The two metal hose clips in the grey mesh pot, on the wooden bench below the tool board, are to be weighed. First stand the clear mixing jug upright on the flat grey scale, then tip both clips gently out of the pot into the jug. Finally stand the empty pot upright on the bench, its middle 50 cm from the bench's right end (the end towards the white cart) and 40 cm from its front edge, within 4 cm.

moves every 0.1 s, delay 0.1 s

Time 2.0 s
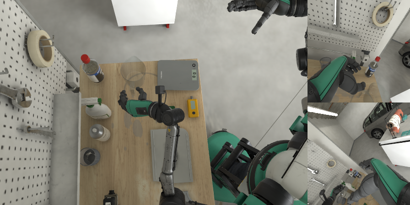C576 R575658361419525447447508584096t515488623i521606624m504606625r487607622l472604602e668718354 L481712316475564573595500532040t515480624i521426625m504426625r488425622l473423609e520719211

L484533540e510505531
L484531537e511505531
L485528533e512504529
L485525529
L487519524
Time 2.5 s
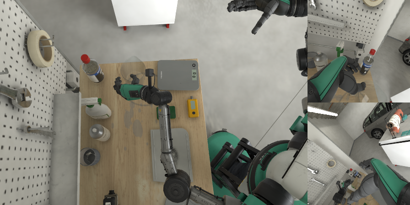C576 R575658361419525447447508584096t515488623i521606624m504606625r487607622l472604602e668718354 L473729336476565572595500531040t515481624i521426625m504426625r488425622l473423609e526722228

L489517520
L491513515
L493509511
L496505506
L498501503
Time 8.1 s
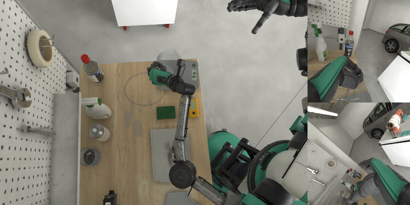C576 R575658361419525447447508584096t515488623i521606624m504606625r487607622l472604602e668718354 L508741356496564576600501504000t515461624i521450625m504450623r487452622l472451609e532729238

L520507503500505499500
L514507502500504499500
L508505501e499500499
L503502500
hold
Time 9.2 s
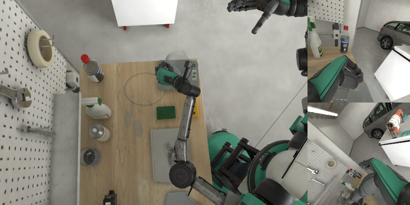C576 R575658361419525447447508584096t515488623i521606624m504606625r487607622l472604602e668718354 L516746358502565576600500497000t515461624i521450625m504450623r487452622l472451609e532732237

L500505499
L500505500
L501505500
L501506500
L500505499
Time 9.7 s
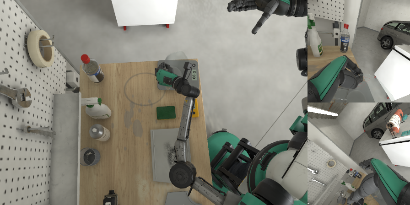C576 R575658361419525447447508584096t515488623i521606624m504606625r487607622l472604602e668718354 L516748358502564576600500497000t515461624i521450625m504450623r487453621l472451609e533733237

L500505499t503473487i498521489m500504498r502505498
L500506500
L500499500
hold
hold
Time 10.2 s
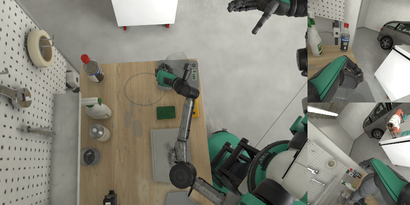C576 R575658361419525447447508584096t515488623i521606624m504606625r487607622l472604602e668718354 L516750358502564577600500497000t516461624i522450625m504450623r488454621l472451609e533734237

hold
hold
hold
Lt502480492i498515493m500502499r501503498
Lt500494498i499504498m500501499r500501500
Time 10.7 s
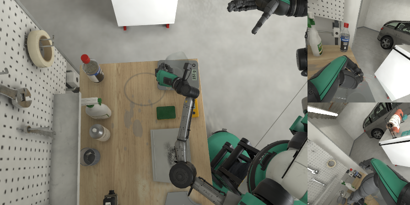C576 R575658361419525447447508584096t515488623i521606624m504606625r487607622l472604602e668718354 L516750358502565576600500497000t515461624i522450625m504450623r488454622l472451609e533734237

Lt500501500i500499500m500499500r500499500l500499500
Lt500501500i501499500m500499500r500499500l500498500
Lt500502500i501499500m500498500r500498500l500497500
Lt500502500i500498500m500497500r500497500l500497500
Lt500506500i500492500m500493501r500493500l500491500
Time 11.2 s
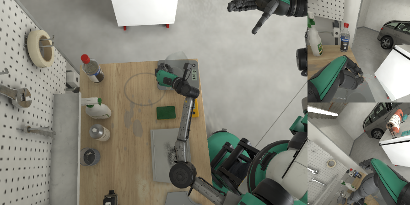C576 R575658361419525447447508584096t515488623i521606624m504606625r487607622l472604602e668718354 L516750358502565576600500497001t515464624i521447626m504448623r488452622l472449609e533734237

Lt500509500i500485500m500489501r500484500l500483500
Lt500507501i500489500m500490502r500485501l500487500
Lt500503500r500490500
Lm500497501r500496500l500498500
hold
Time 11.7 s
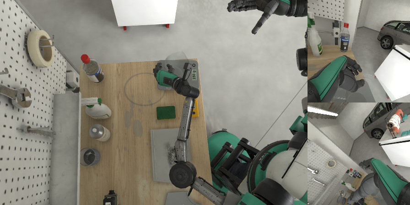C576 R575658361419525447447508584096t515488623i521606624m504606625r487607622l472604602e668718354 L516750358502565576600500497022t515472624i521434626m504436625r488436622l472433609e533734237

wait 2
L500499499m500499500r500499500l501499500
L500492498t500507501i500494500m500494500r500494500l501494500
L500483498t500512501i500489500m500488500r500490500l500488500
L500472497t500517500i500484500m500486500r500486500l500484500
L500466493t500518500i500483500m500484500r500483500l500483499
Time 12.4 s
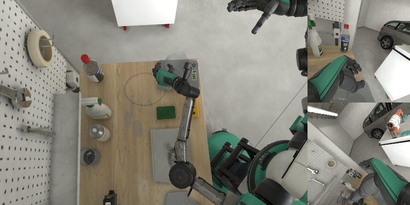C576 R575658361419525447447508584096t515488623i521606624m504606625r487607622l472604602e668718354 L516747357502565576600500497032t515477625i521429626m504430625r488429622l473427610e532733237

L494469478t500518500i500482500m500482500r500482500l500484498e487488482
L486478462t500518500i499484500m500481500r500482500l500486496
L480489451t500518499i500483499m500481500r500481499l500487494
L479497447t500513498i500488499m500486500r500488499l500490495
L479501446500500500500i500493498r500492499e484505446
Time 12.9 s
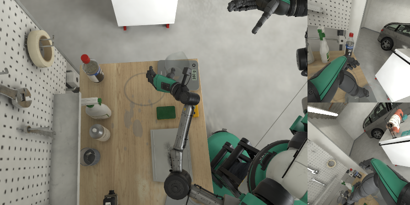C576 R575658361419525447447508584096t515488623i521606624m504606625r487607622l472604602e668718354 L511734344502564576600500498088t515505625i521402626m504402626r488402622l472402605e526729226

L479503446t500503499e488502444
L479505447500498500500r500498500e492501445
L478506447500496500500i500496499e496501448
L477506447500491500500e500501454
L475505448500486500500e502498460
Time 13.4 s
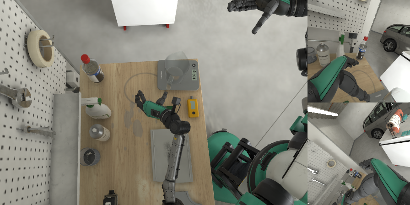C576 R575658361419525447447508584096t515488623i521606624m504606625r487607622l472604602e668718354 L500735317499564577600500501096t515512623i521398626m504394626r488393621l472397603e520731199

L474505450500483500500e503495465
L472507452499483499500
L469506454499482499500
L466506455499482500500
L464505456500482500500
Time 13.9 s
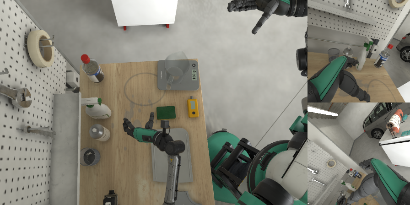C576 R575658361419525447447508584096t515488623i521606624m504606625r487607622l472604602e668718354 L486738291478564574596500528096t515512623i521395625m504394626r488393621l472397603e522730181

L463505458500482500500
L462505460500481500500e504496487
L461505462500481500500e502494493
L459505464500482500500
L459507465499482500500
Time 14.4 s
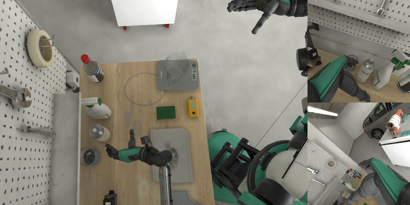C576 R575657361419525447447508584096t515488623i521606624m504606625r487607622l472604602e668718354 L466740269456564563582500558096t515512623i521395625m504394626r488393621l472397603e525728172

L461507468499483500500
L465508471500484500500
L469509474500486500500
L474510477500488500500
L479512483500491500500
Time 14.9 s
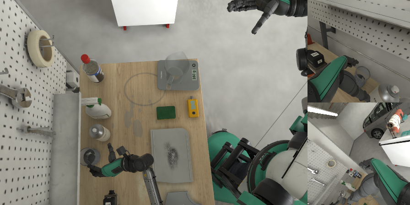C576 R575658361419525447447508584096t515488623i521606624m504606625r487607622l472604602e668718354 L446744252440564548562500578096t515512623i521395625m504394626r488393621l472397603e524729173

L484513487500493501500
L489512491500495501500
L493510494500497500500e500499500
L497506497
hold
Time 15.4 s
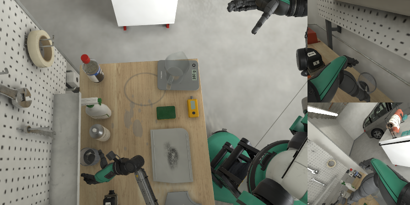C576 R575658361419525447447508584096t515488623i521606624m504606625r487607622l472604602e668718354 L438751246435564541553500585096t515512623i521395625m504394626r488393621l472397603e524730175

hold
hold
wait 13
L497506502
L494514504
L491521506
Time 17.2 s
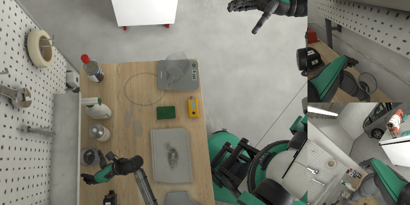C576 R575658361419525447447508584096t515488623i521606624m504606625r487607622l472604602e668718354 L437753246435564540553500585096t515512623i521395625m504394626r488393621l472397603e524730175

L490523507
L489523507500499500500
L489522508
L489519507
L491516506
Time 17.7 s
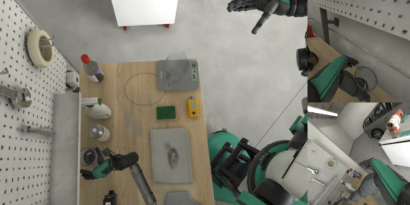C576 R575658361419525447447508584096t515488623i521606624m504606625r487607622l472604602e668718354 L431764249435565540552500585096t515512623i521395625m504394626r488393621l472397603e523735181

L492513505
L494511504
L495508503
L497506502
hold
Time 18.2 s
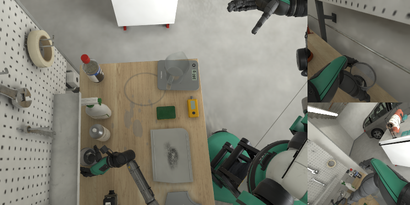C576 R575658361419525447447508584096t515488623i521606624m504606625r487607622l472604602e668718354 L428771252435564540552500585096t515512623i521395625m504394626r488393621l472397603e523738187

hold
hold
hold
hold
hold
hold
hold
hold
L500500500
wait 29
Lt500494502i500502501m500501500r500502500l500502501
Lt500487502i500508501m500507500r500508500l500506503
Lt500484502i500512501m500512500r500512500l500510505
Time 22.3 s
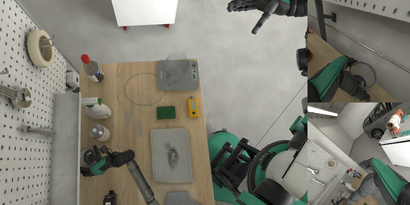C576 R575658361419525447447508584096t515488623i521606624m504606625r487607622l472604602e668718354 L427771252435564540552500585096t515510624i521397625m504394626r488395621l473399604e523738187

Lt500499500i500512500m500511500r500512500l500511504
Lt500506499i500510499m500511499r500512500l500505502
Li500497500m500511500r500505500l500504501
Lt500488501i500501501m500501500r500503500l500499500
Lt501471500i500509500m500502500r500501500
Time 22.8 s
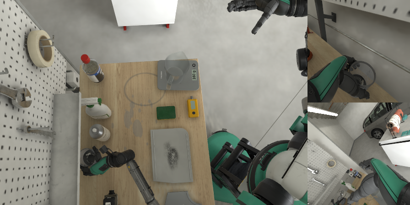C576 R575658361419525447447508584096t515488623i521606624m504606625r487607622l472604602e668718354 L427771252435564540552500585081t515506624i521408626m504412625r488411621l473411609e523738187

L500499500t502460498i500519500m500504500l500499500
L500495500t502468497i500518499m500512498r500505500
L500488500i499520499m501515498l500502500
L501478500498502500500e498490496
L503470500497504501500t501469497m501513499r500505500e497487493
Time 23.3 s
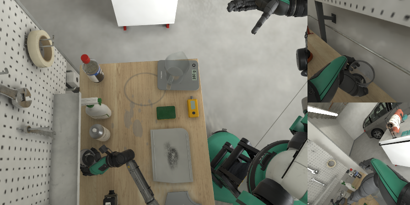C576 R575658361419525447447508584096t515488623i521606624m504606625r487607622l472604602e668718354 L427768252435565540552500585071t516496625i521411626m504409625r487412621l473411609e523737187

L509464502494507502500t500468496m501514499r500506500l500501500e498486489
L517460505491510503500
L526459508489512503500
L534463510488514504500
L541469513488515504500
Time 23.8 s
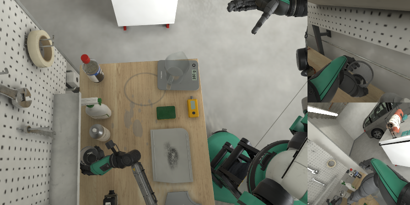C576 R575658361419525447447508584096t515488623i521606624m504606625r487607622l472604602e668718354 L436750255439568540565514575070t516497625i521412625m504410625r487413622l473412609e522731181

L545475515488514504500
L548482516488514504500
L549486517487515504500e502492490
L550490518487515503500e501492493
L550491519488515503500
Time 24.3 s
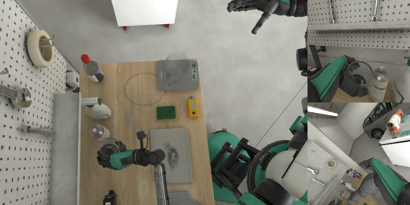C576 R575658361419525447447508584096t515488623i521606624m504606625r487607622l472604602e668718354 L459739262444573540579534550070t516497625i521413625m504410625r487413622l473412609e524727174

L548492522488515503500
L546492526487515504500
L544492531487515504500
L542491535487514503500e492499526
L538491539488514503500t499467497m501513499r501505500e492497533
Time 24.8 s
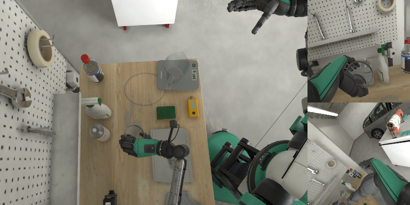C576 R575658361419525447447508584096t515488623i521606624m504606625r487607622l472604602e668718354 L483736275449578537586547519070t516497624i521413625m504410625r487413622l473412609e523726178

L534491542488515504500e493496536
L528491545488515504500e495496540
L524491547488514504500e497495542
L520492549488514504500e500493544
L517492551488515504500e502491542
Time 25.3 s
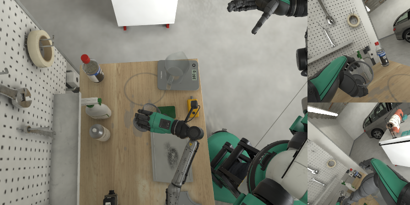C576 R575658361419525447447508584096t515488623i521606624m504606625r487607622l472604602e668718354 L499732298453582531584553487070t515497625i521413625m504410625r487413622l473412609e519724197

L513492552488515503500e504489541
L511492553488515503500e507489541
L510494551488514504500e509489540
L509495549489514504500e511489537
L508498545491512503500e512491533
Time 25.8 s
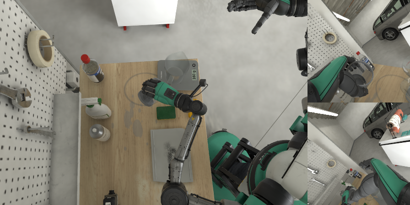C576 R575658361419525447447508584096t515488623i521606624m504606625r487607622l472604602e668718354 L505729325455586523573551454070t515497625i521413625m504410625r488413622l473412609e522719219

L507499540492511503500
L506504533493509503500
L504505528495508502500
L503508521497506501500
L502510515498504501500
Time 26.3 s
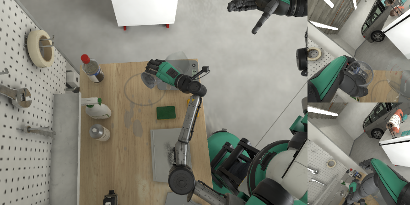C576 R575658361419525447447508584096t515488623i521606624m504606625r487607622l472604602e668718354 L508730343455587519561546436070t515497625i521413625m504410625r488413622l473412609e529715234

L501508508
hold
L500499500
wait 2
L502500501498500503500
L505500503496500507500t498467496r501505500
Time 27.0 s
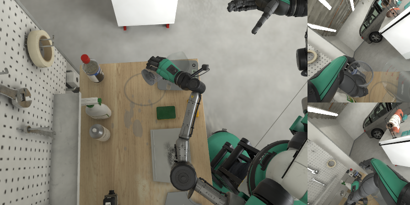C576 R575658361419525447447508584096t515488623i521606624m504606625r487607622l472604602e668718354 L508733346455587519560545434070t515497625i521413625m504410625r488413622l473412609e530716237

L508500505494499511500
L510500506493499514500
L512502508492499515500
L512502508491499516500e514493517
L511502507491499517500e514492516
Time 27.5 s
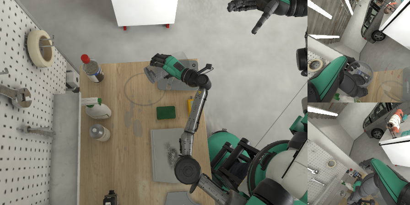C576 R575658361419525447447508584096t515488623i521606624m504606625r487607622l472604602e668718354 L512733349439578510551549429070t514497624i521413625m504410625r488412622l473412609e535715243

L511501507491499517500
L510502506491500515500t500468497
L509502505493500513500
L507502503494500512500
L507502503494500511500
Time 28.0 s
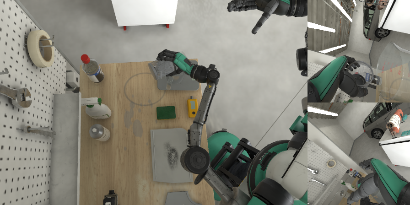C576 R575658361419525447447508584096t515488623i521606624m504606625r487607622l472604602e668718354 L516734352420559498538550422070t514497624i521413625m504410625r488412622l473412609e542712251

L506501503495500510500
L506502503495500510500e507509506
L506502503495500509500e507514506
L506502502495500509500e506515505
L505502502495500510500e506513505
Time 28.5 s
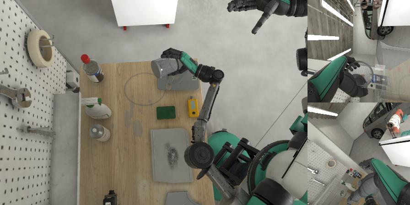C576 R575658361419525447447508584096t515488623i521606624m504606625r487607622l472604602e668718354 L519734354410544493529548417070t515497624i521413625m504410625r488412622l473412609e546716255

L506503502494500510500e507514505
L505502502495500510500e507513505
L506502502495500510500t501467497m500513499e507513504
L506503502495500510500e507514504
L505501502495500510500e506513503
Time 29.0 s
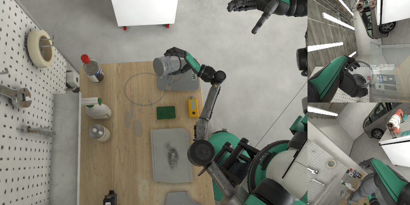C576 R575658361419525447447508584096t515488623i521606624m504606625r487607622l472604602e668718354 L521735355404527490521545413070t515497624i521413625m504410625r488412622l473412609e549723257

L504501502496500508500e505509503
L504501502496500507500
L502501501
L501500500499500502500
hold
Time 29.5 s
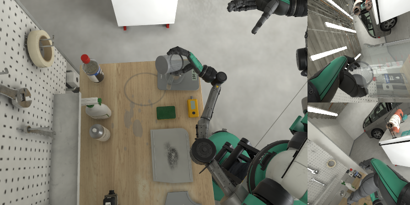C576 R575658361419525447447508584096t515488623i521606624m504606625r487607622l472604602e668718354 L523735356402513489516541410070t516497624i521413625m504411625r488413622l473412609e552726258

hold
L499489499502500498500
L498477498505499496500
L495469495508498493500
L492469491510497491500
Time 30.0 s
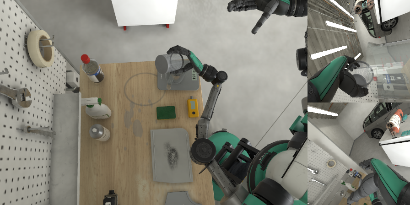C576 R575658361419525447447508584096t515488623i521606624m504606625r487607622l472604602e668718354 L523731356402516489517543411070t516497624i521413625m504411625r488413622l473412609e551725258

L486470486513497490500
L481475480514496489500e482488487
L475484475515496488500e478491483
L473492472515496488500e476498478
L471500472515496488500
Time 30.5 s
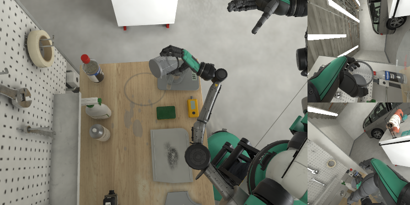C576 R575658361419525447447508584096t515488623i521606624m504606625r487607622l472604602e668718354 L515719348407536489531557424070t516497624i521413625m504411625r488413622l473412609e543720252

L471505472515496488500t499467496r501505499
L472509472515496488500
L473512472515496488500
L474513471514496488500e484513473
L475513470514496488500e485512472
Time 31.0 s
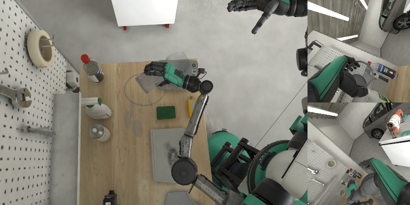C576 R575658361419525447447508584096t515488623i521606624m504606625r487607622l472604602e668718354 L501723333418558496549567444070t516497624i521413625m504411625r488413621l473412609e532726239

L476513469515496488500e486513470
L477514469515496488500
L478514468514496487500
L480514467514496487500
L482514466515495488500
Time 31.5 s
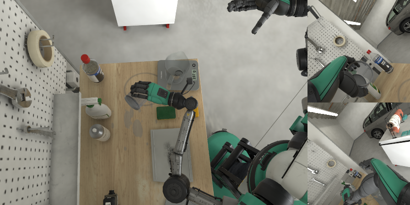C576 R575658361419525447447508584096t515488623i521606624m504606625r487607622l472604602e668718354 L489731318433574509567566466070t515497624i521413625m504411625r488413621l473412609e526733223

L483514465515495488500e494512463
L484514465515496488500e496510461
L484514464514496488500e498510460
L486515463514496488500e501510459
L488515463515496487500e502508457
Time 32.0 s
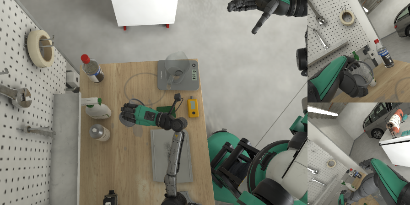C576 R575658361419525447447508584096t515488623i521606624m504606625r487607622l472604602e668718354 L481739301449582526582555488070t515497624i521413625m504411625r488413621l473412609e523740203

L490515463515496487500e505505455
L491515462514496488500e507502454
L491515461514496488500e509498453
L492516461515496488500e511494452
L492517463515496488500e513488452
